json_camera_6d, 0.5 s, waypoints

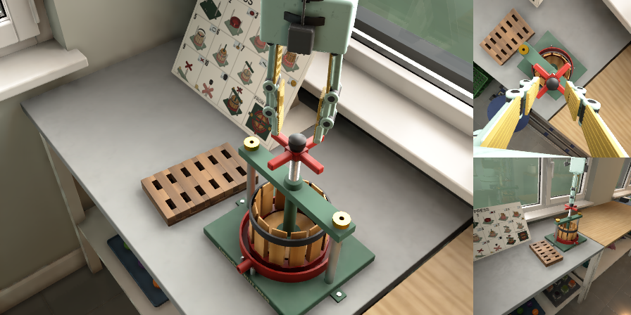R 100 -57 856, 1 70 71, 96 20 -21, 56. Base. Camera 906, -1 -71 -71
{"arm": {"position": [0.100, -0.057, 0.856], "rotation": [0.292, -0.680, 0.672, 0.956, 0.202, -0.212], "gripper": 0.056}, "base": [0.000, 0.000, 0.000]}

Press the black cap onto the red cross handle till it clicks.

{"arm": {"position": [0.050, -0.072, 0.788], "rotation": [0.292, -0.679, 0.673, 0.956, 0.203, -0.211], "gripper": 0.056}, "base": [0.000, 0.000, -0.001]}
